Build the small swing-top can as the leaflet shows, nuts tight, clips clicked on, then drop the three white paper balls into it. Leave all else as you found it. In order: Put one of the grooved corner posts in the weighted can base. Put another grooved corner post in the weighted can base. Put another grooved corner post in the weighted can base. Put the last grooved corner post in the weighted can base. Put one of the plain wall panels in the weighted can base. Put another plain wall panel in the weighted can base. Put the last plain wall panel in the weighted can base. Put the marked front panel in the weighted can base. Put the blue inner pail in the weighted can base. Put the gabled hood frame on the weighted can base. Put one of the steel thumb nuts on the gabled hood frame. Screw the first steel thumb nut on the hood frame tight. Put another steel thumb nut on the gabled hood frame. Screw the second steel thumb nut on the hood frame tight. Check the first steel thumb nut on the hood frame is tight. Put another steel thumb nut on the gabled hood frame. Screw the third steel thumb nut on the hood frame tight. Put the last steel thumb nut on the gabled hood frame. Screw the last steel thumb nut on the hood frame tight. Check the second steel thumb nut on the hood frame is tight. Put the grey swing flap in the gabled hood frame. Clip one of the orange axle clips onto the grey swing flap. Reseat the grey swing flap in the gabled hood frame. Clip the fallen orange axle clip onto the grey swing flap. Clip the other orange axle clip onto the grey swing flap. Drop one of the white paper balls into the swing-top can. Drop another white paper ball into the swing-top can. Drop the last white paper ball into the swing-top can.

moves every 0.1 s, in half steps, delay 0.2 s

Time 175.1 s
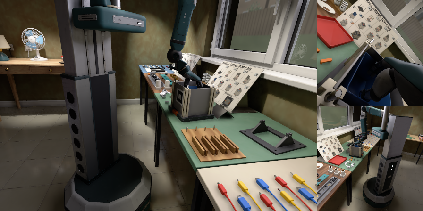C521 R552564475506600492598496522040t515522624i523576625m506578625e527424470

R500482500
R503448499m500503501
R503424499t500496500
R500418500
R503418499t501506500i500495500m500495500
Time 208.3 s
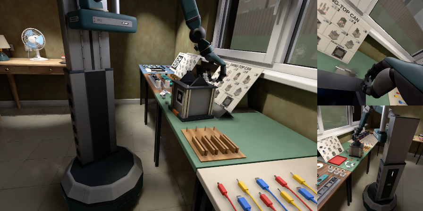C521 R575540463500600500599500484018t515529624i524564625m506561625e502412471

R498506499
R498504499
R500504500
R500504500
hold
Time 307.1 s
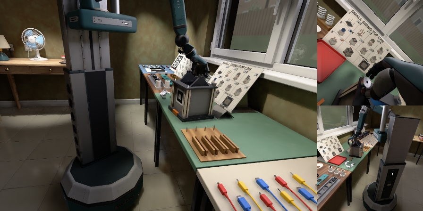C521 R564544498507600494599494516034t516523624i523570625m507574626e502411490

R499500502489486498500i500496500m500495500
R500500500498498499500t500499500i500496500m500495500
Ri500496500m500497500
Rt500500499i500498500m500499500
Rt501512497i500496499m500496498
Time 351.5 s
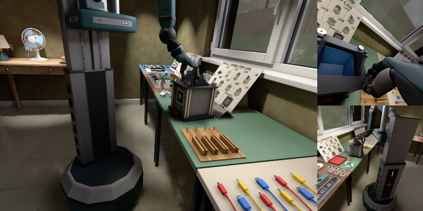C521 R540542450501600500595499469017t515532623i524565625m506564624e495403461

R498494499t503522492i497485495m500493497
Rt502523491i497484494
hold
Rm500493497
Ri498484495
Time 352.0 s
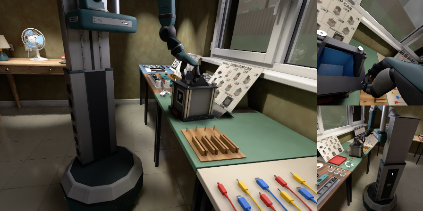C521 R539540450500600500595500469017t517532623i523566625m506564624e494401461

hold
hold
hold
hold
R502502501
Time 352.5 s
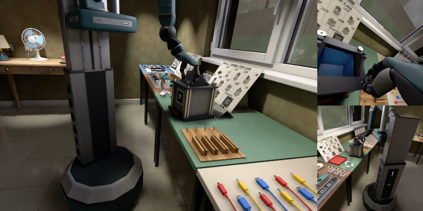C521 R539540450500600500595500469017t516532623i523566625m506563624e494401461

R506506501
R504508500
R500506500
R500504500
R500506500
R500506500t501523491
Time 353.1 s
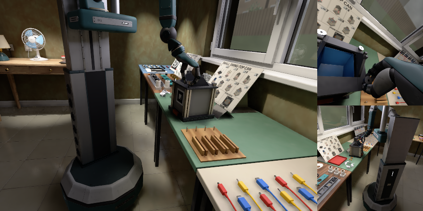C521 R540542450500600500595500469017t516532623i523566625m506563624e495403461

R500506500499500502500
hold
R500500500500500500500
hold
hold
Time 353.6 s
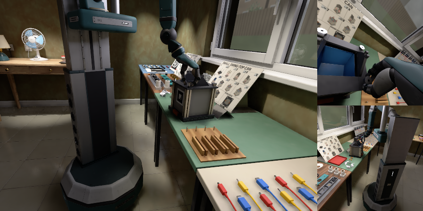C521 R540543450500600500595500469017t516532623i523566625m506564624e496404461

R498504499
R498506499
R501506498
R501506498
hold
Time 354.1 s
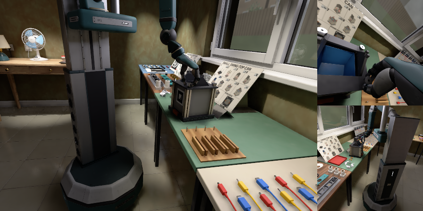C521 R540544450500600500595500469017t516533623i523566625m506564624e496405461

R499502497
hold
Rt501522491m501494498
Rt501517494i499488496m500495498
Rt500506499i499496499m500498500
Rt500499500i500501500m500501500
Rt500497500i499504500m500503500
Rt500497500i500504500m500505500
Rm500504500
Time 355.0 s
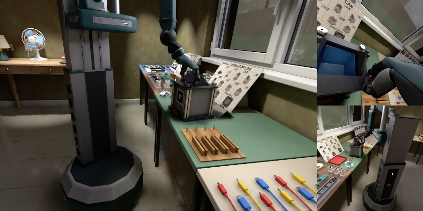C521 R540544450500600500595500469019t516531624i524566625m506564624e496405461

Rt500498500i500501500m500501500
Rt500497500i500499500m500501500
R500496500t500496500i500499500m500501501
R500478500i501500500m500502501
R500460500496494502500t500497501
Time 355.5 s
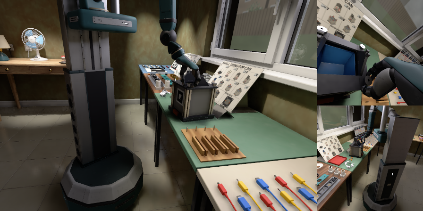C521 R540545450500600500595500469027t516527624i523570625m506568624e496405460

R500462500478462517500
R499474497460426533500
R500486496455408538500
R502492497456404539500
R502494497462402538500
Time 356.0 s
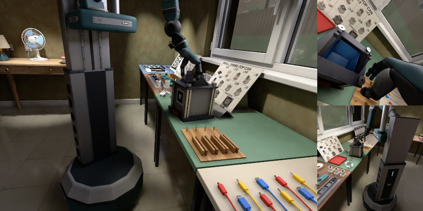C521 R540537449488597477599513505032t515523625i524570625m506570625e493398463

R503496495466400536500
R504496498469396533500
R505496499472396532500
R505498499477396531500
R505498499481396528500
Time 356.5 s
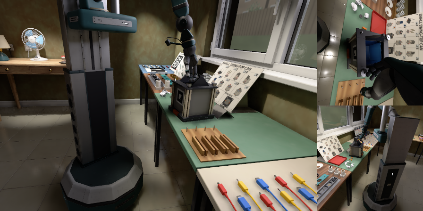C521 R541535446502579438548554569032t515523625i524570625m506570625e493397466

R507498500487394527500
R506500501491394527500
R506506501497396526500
R506514501500404523500
R502520501501440514500
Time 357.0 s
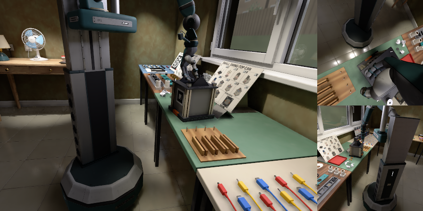C521 R544535447542576450458565563032t515523625i524570625m506570625e494399468

R500520500500486504500
R498514499500546500500
R499510497498594499500i500502501m500503502
R500508496498614499500i500503501
R500508496498620499500i500504501m500506502
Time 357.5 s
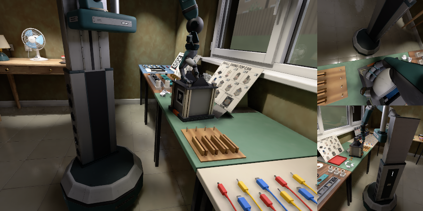C521 R544538448540580456445560559029t515523625i524567625m506566624e497403467

R499508497498620499500i500505501m500506502
R499508497499620497500i500506501m500507502
R498508499499620497500m500508502
R499508502498620499500i500507501
R499508502498620499500i501508502m500509503
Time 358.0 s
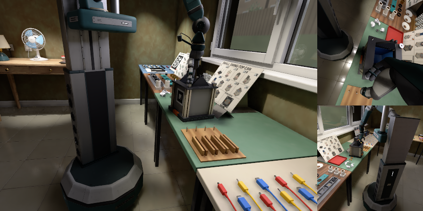C521 R540538447479580444527560575029t515523625i523567625m507567624e498407466

R499508502498620499500m500510503
R499508502498620499500i501509502m499510503
R498508503500622500500m499511503
R500508504500620500500i502511501
R500508504500620500500i502511501m500512503
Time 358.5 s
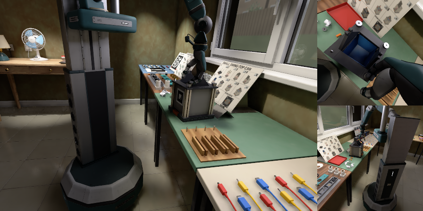C521 R539538449441580487578560518029t515523625i523567625m507567624e498408462

R502510504500620500500i502511501
R502510504500620500500i502511501
R502510504500620500500m501512503
R504512505500620500500i502511501
R504512505501620503500
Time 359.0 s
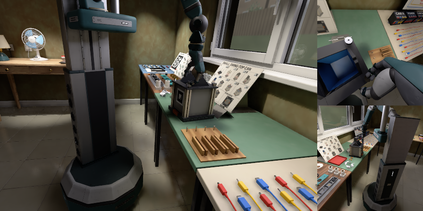C521 R540538452468580551543560433031t515523625i523569625m506569625e496405459

R506512506501618503500i502510501
R507514504500618500500
R509514505500618500500
R510514503500620500500
R511516502500620500500m501507503
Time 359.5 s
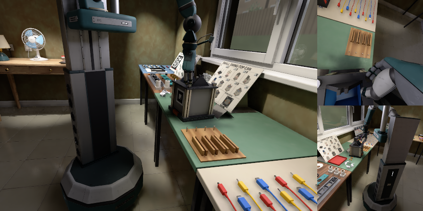C521 R543537452531580552459560431034t515523625i524572625m506572625e494402460

R512516500498618499500i502506502
R512514500498610499500m501506503
R512506500499570497500m501505503
R513498501499520497500i501505501m501504502
R511500502499458497500i501503500m500502501
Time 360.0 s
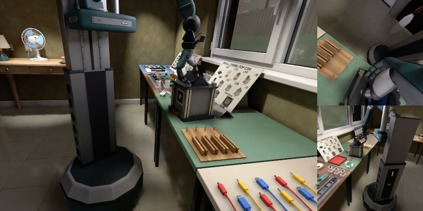C521 R544537450559581501419559500036t515523625i525573626m507575626e495401465

R505502503500408496500i500500499m500499500
R501502503500388496500i500498500m499498500
R499502502499384497500i499497500m499497499
R496500502501382498500i499496500m499497499
R496500502501382498500i499496499m500496498
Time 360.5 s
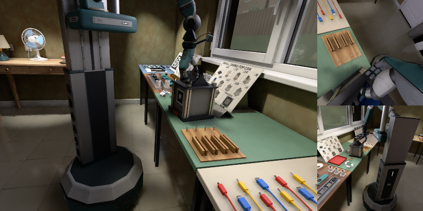C521 R545536452548580536435560453037t515523625i525575626m507575628e494400463

R496500502501384498500
R495500501500382500500
R496500500500382500500
R495500497500384500500
R495500497500384500500
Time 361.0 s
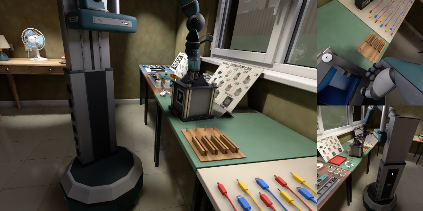C521 R542536454495580560505560420033t515523625i524571626m507571626e494402460

R495500497500390500500
R497500498500432500500
R498500499500476500500
hold
hold
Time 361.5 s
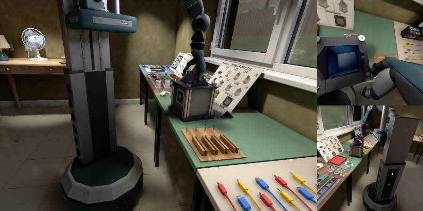C521 R539536452448579531568561459033t515523625i524570626m507571626e496405460

R501500498500452500500
R499500497500402500500
R500500496500386500500
R499500495500384500500
R500500496500384500500
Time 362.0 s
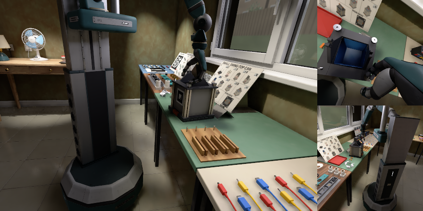C521 R538536450440580504579561495033t515523625i524570626m507571626e497406461

R500500496500382500500
R503500495500382500500
R505500496500384500500
R504500498500384500500
R505500499500382500500
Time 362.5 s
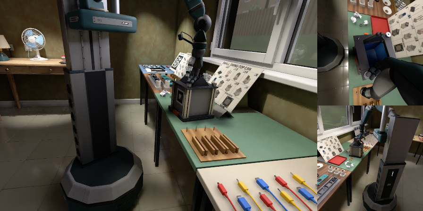C521 R540536447470580448540560569033t515523625i524570626m507571626e498406465

R504500500500382500500
R503500502500384500500
R503504502500384500500
R505508503500392500500
R503512502500432500500
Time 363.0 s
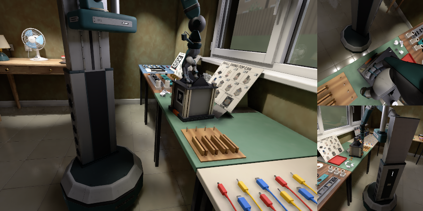C521 R544537447533580450456560567033t515523625i524570626m507571626e497403467

R500514500500484500500
R499512497500546500500
R499510495500594500500
R499510495500614500500i500503501m500505502
R498510496500618500500i500504501m500506502
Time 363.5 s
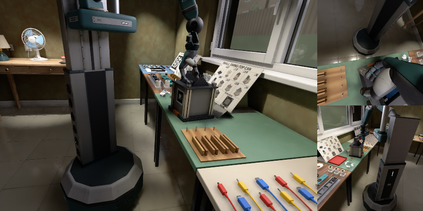C521 R544538448541580456446560559029t515523625i524568625m507567624e497403467

R499510497498620499500i500505501m500507502
R498508499498622499500i500506501m500508502
R497508498498620499500i500507501
R497508501498620499500i501508501m499509502
R497508501498620499500
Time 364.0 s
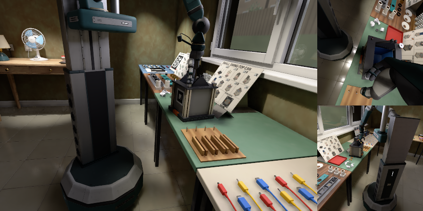C521 R541538447478580444527560575029t515523625i523567625m507567624e498407466

R499508502500620500500i501509501m499510503
R501508503500620500500m499510503
R501508503500620500500i502509501
R499508502500620500500i502510502m499511503
R500510504500620500500m500511503
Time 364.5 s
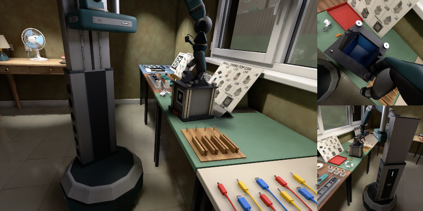C521 R539538450440580493579560509030t515523625i523568625m506568624e498408462

R501510505500620500500m500511503
R501510505501620503500i502511501m500511503
R502512504501620503500m501511503
R504512505502620501500m501511503
R504512505500620500500i502511501
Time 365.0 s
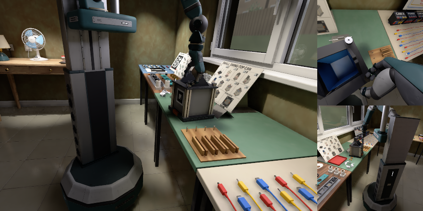C521 R540538452462580546551560438031t515523625i523569625m505570625e496405459

R506512506501620503500m502511503
R507514504501620503500
R510514503500620500500
R510514503500620500500i502508502m502508504
R511516502500618500500
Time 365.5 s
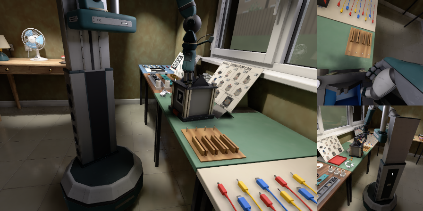C521 R543537452525580555467560427034t515523625i524572625m506572625e494402460

R512516500500618500500i501506502m502506503
R514516499498612499500i501506501m502505502
R514508499499570497500i501505501
R512500500499518497500m501504502
R509498501499458497500i500503500m500502501
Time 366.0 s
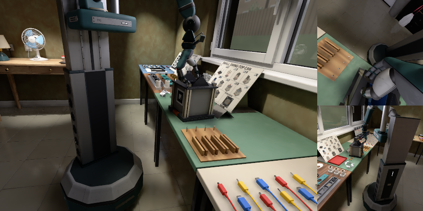C521 R544537450559581504419559495035t515523625i525573626m507574626e495401465

R505502503499408497500i499500500m499499501
R501502503499388497500i499498499m499498499
R498502503501384498500i499497499m499497499
R498502503501382498500i499496499m499497498
R496500502501382498500i500496500m499497499
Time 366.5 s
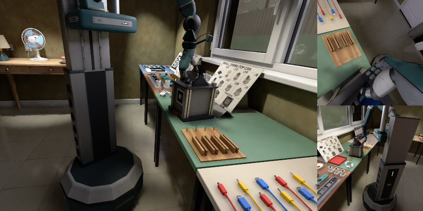C521 R545537452548580536435560453037t515523625i524575626m507575628e494400463

R495500501500382500500i500497500m500497499
R493500500500384500500m500498499
R496500500500384500500
R497500498500382500500
R495500497500382500500
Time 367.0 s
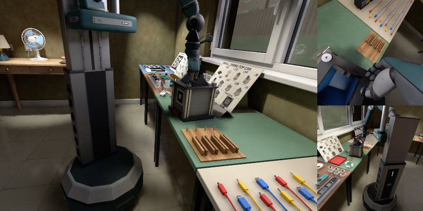C521 R541537454489580559514560421032t515523625i524570626m506570626e494403460

R495500497501392498500
R497500498500432500500
R498500499500476500500
hold
hold
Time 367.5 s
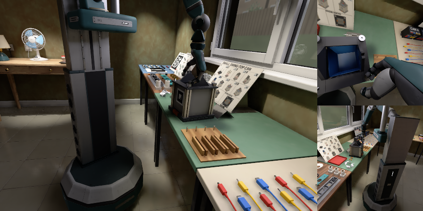C521 R539537452448580531568561459032t515523625i524570626m506570625e496405460

R499500497500452500500
R499500497500402500500
R500500496500384500500
R499500495500384500500
R500500496500384500500
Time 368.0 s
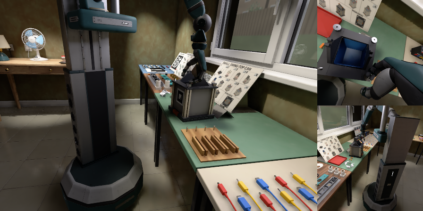C521 R538537450440580504580560495032t515523625i524570626m506570625e497406461

R503500495500382500500
R503500495500382500500
R504500498500384500500
R504500498500384500500
R505500499500382500500
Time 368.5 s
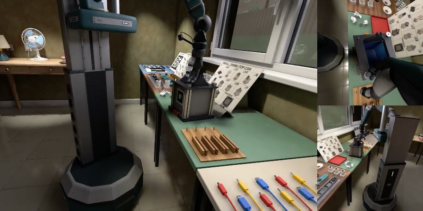C521 R540537447470580448540560569032t515523625i524570626m506570625e498406465

R504500500500382500500
R504500500500384500500
R503504502501384503500
R503508502500392500500
R503512502500432500500
